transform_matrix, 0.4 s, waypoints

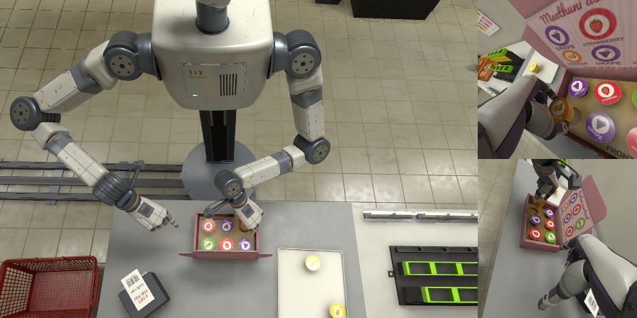R 410 -193 963, 0 0 -100, 50 87 0, 72, tips 15 -12 123, 15 106 124, 6 44 75, -10 40 66, -21 39 60. L 429 90 884, 0 0 -100, -73 -68 0, 24, tips 15 -19 124, 15 -72 125, 6 -45 63, -10 -42 56, -22 -42 51. Base. Camera 635 17 1987, -38 5 -92, 4 100 4
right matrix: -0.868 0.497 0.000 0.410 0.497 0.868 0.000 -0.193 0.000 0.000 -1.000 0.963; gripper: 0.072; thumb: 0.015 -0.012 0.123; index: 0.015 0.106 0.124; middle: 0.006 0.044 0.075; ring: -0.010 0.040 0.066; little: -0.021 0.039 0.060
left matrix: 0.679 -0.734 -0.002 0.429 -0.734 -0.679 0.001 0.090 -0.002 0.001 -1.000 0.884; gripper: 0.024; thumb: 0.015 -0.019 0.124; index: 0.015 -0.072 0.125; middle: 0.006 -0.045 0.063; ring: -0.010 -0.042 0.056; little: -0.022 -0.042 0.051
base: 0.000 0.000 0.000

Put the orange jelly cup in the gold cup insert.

right matrix: -0.867 0.498 -0.001 0.410 0.498 0.867 0.002 -0.193 0.002 0.001 -1.000 0.963; index: 0.016 0.106 0.124; middle: 0.006 0.043 0.075; ring: -0.010 0.040 0.067
left matrix: 0.679 -0.734 -0.003 0.428 -0.734 -0.679 0.000 0.091 -0.002 0.002 -1.000 0.866; gripper: 0.009; thumb: 0.015 -0.030 0.122; index: 0.016 -0.060 0.122; ring: -0.011 -0.043 0.055
